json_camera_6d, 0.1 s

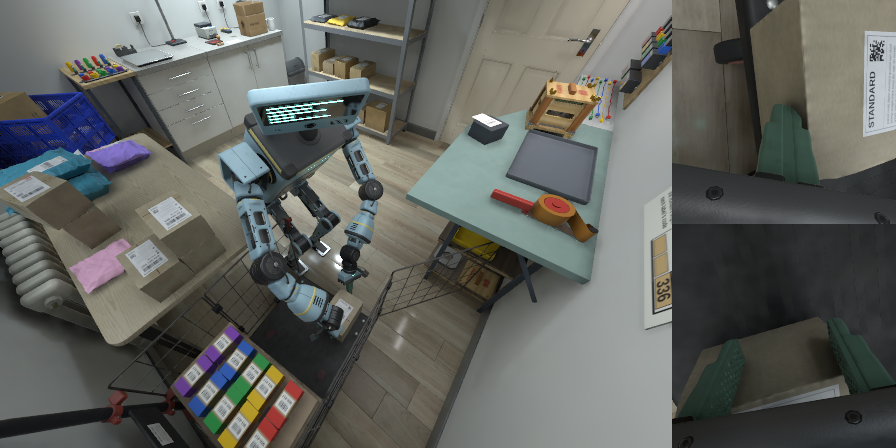R -46 472 1050, -17 59 79, -81 -54 23, 66. L 65 332 1147, 1 94 33, -76 22 -62, 0. Base. Camera 1490, -2 -64 -77
{"right": {"position": [-0.046, 0.472, 1.050], "rotation": [-0.561, 0.603, -0.568, -0.810, -0.540, 0.227], "gripper": 0.066}, "left": {"position": [0.065, 0.332, 1.147], "rotation": [0.653, 0.244, -0.717, -0.757, 0.219, -0.615], "gripper": 0.000}, "base": [0.000, 0.000, 0.000]}

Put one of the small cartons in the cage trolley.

{"right": {"position": [-0.038, 0.469, 1.064], "rotation": [-0.532, 0.623, -0.574, -0.830, -0.517, 0.208], "gripper": 0.066}, "left": {"position": [0.052, 0.338, 1.141], "rotation": [0.658, 0.235, -0.715, -0.752, 0.179, -0.634], "gripper": 0.000}, "base": [0.000, 0.000, 0.000]}
